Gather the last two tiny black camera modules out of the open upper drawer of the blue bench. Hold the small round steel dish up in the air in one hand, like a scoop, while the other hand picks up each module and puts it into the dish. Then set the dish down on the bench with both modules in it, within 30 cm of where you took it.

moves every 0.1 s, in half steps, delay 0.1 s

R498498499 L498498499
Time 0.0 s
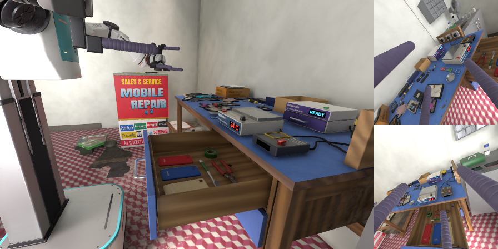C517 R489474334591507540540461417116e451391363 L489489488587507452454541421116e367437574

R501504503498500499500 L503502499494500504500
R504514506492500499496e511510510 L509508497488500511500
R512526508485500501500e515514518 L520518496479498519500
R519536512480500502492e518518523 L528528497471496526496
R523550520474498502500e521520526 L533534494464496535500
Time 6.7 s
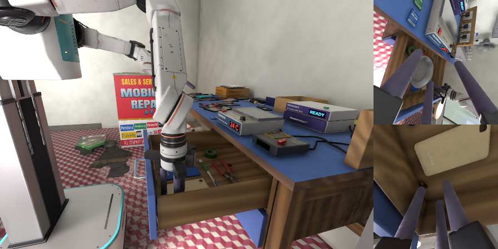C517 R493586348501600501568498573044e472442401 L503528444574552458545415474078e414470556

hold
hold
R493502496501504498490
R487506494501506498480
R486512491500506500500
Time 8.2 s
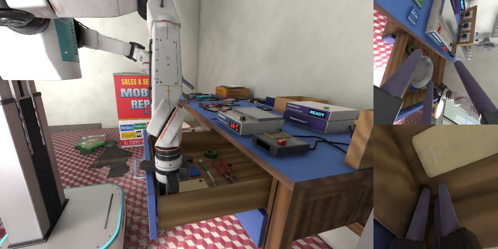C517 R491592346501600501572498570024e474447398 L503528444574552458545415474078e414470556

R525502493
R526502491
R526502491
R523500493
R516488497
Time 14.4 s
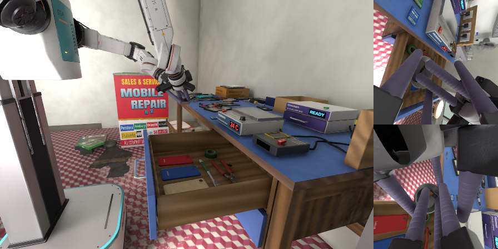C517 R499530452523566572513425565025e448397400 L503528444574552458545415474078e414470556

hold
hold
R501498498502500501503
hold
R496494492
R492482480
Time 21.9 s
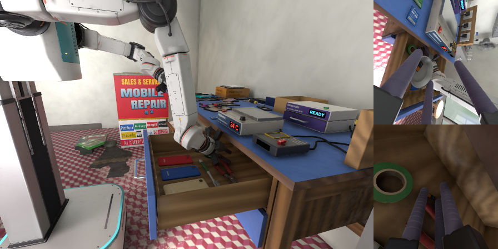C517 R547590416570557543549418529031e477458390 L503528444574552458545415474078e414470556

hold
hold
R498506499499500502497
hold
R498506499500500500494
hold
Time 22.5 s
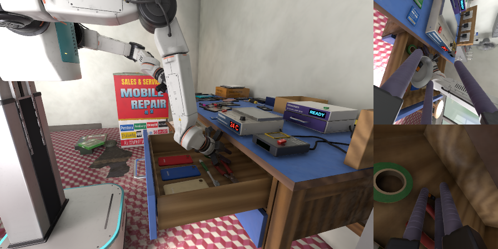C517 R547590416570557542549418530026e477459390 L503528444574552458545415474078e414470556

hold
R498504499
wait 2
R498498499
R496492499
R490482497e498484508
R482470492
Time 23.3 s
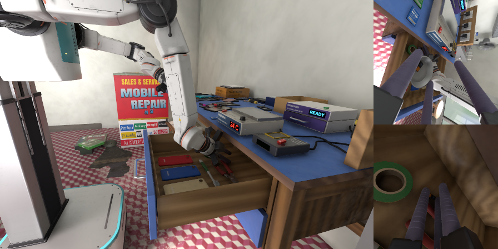C517 R547589416570557543549418529026e477457391 L503529444574552458545415474078e414470556

R459462483
R437456473
R429438473
R431420480500498500500e486418506
R449402494499496502500e477404505
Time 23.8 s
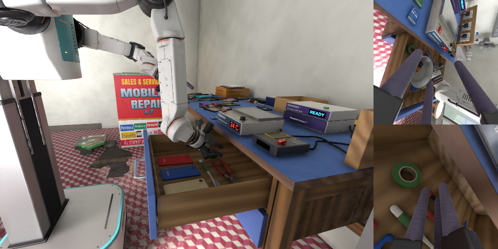C517 R533576410570557542549418529026e475440391 L503529444574552458545415474078e414470556

R466390508499490502500e470392497
R462388521499480504500e462390488
R449394534498472508500
R439400539498468508500
R434404542497464510500
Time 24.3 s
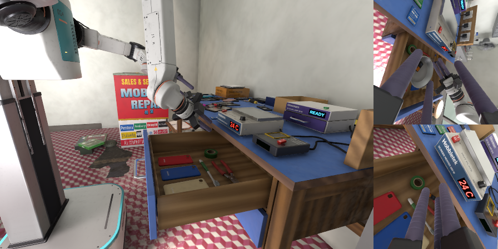C517 R521548415560561552547421539026e463410388 L503528444574552458545415474078e414470556

R431408545495462509500e437408473
R428408546495460509500e431414474
R426408546495460509500e428420470
R430414547493462508500e429430473
R445444560494466506500e453460495
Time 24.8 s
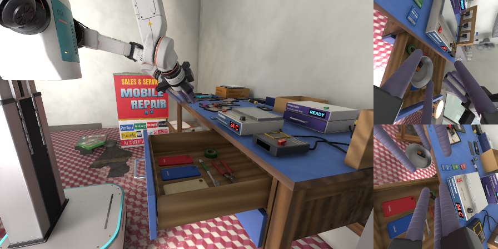C517 R502524427535567565536426557026e444386382 L503528444574552458545415474078e414470556

R462480572494472504500
R487514567497484503500
R504534552499494502500
R509538537
R509532530
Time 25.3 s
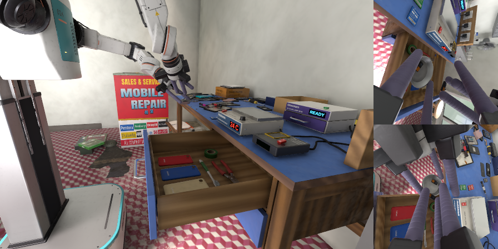C517 R497524443521571567529430565026e445389390 L503529444574552458545415474078e414470556

R506526527
R505522523
R503512511
hold
hold
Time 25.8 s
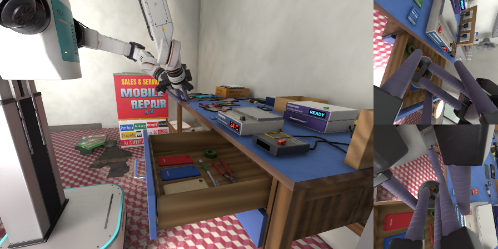C517 R499530449521571567529430565026e449394394 L503529444574552458545415474078e414470556

hold
R498498499
R498498499500500500503
hold
R497496497
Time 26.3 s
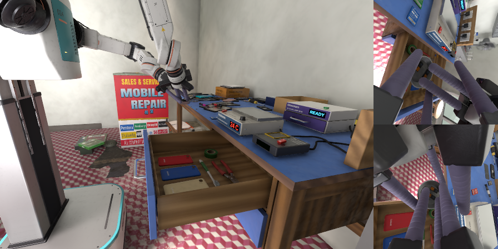C517 R498530449521571567529430565029e448394394 L503528444574552458545415474078e414470556

R494484486
R490470474
R487458462
R484450451500500500504 L500498500
R480438439 L515496511
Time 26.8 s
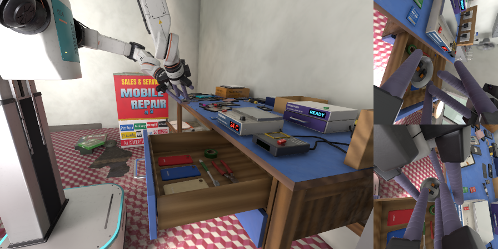C517 R496523443522571567528429565029e443387387 L503528444574552458545415474078e414470556

R477428434500500500522 L534494524500502500500
R478424436 L559492540
R480428443500500500512 L578490557500504500500
R485444455 L592488565
R490464472 L598490569500504500500e524448485
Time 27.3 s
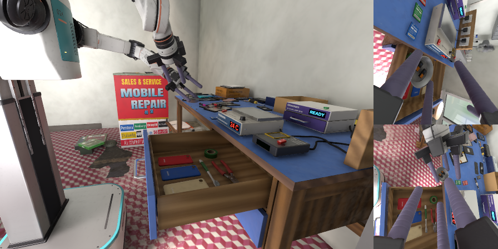C517 R491504426523570567528429565060e425374374 L518527455573552456544415473078e414464556

R494482486499498502500e489496496 L599504570500504500500e534448473
Re501500503 L594522566e541460463
L570556550500502500500e542502461
L544584533
L522586517
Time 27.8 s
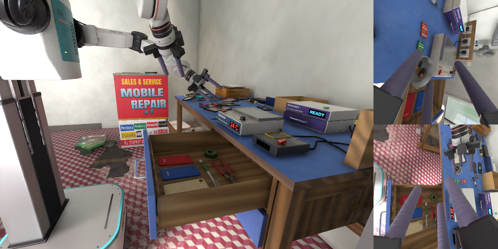C517 R490501424521571567528430565060e423373374 L542535471572552454544415472078e423459548

L506570506
L498546499
L496528499
L498512499
hold
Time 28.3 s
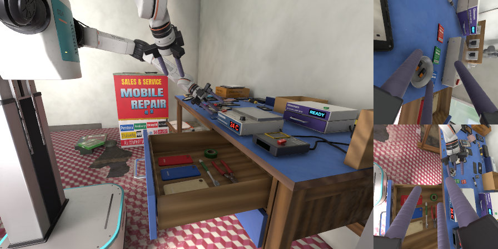C517 R490501424521571567528430565060e423373374 L545549473572552454544415472078e424469546

L496500499
hold
L496498499
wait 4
L496496499500500500512
hold
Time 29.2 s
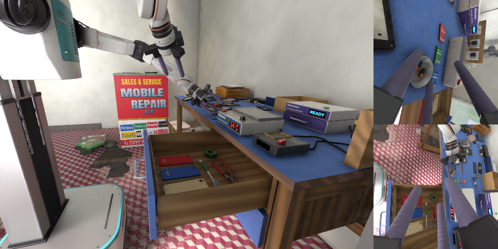C517 R490501424521571567528430565060e423373374 L544550473572552454544415472078e424469546

L498498499
hold
hold
hold
L493488502
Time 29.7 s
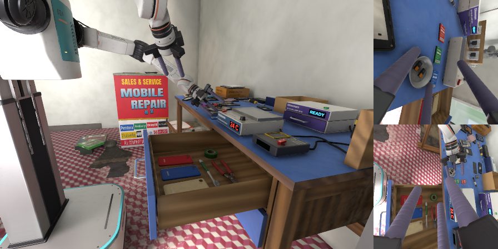C517 R490501424521571567528430565060e423373374 L544550473572552454544415472090e424469546

L483470507
L470450516500500500505
L457430522
L450418530500500500512
L445414533
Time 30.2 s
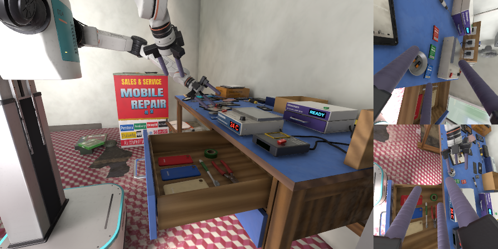C517 R490501424521571567528429565060e423373374 L536535478572552454544414472102e416458555

L452428526500502500503
L465446518
L480468510
L491486501
hold
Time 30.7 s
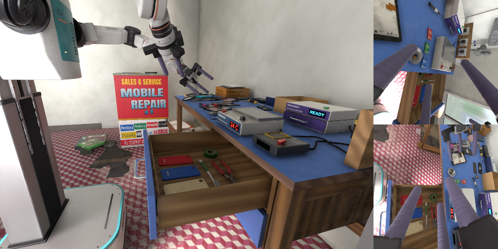C517 R490501424521571567528430565060e423373374 L528523483572552454544414472105e408446560

hold
hold
L498498499
hold
hold
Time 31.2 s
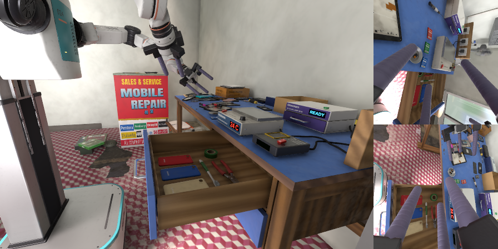C517 R490501424521571567528430565060e423373374 L528523483572552454544414472105e408446560

hold
hold
hold
hold
hold
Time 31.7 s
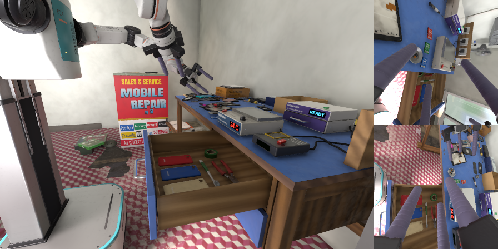C517 R490501424521571567528430565060e423373374 L528523483572552454544415472105e408446560

done
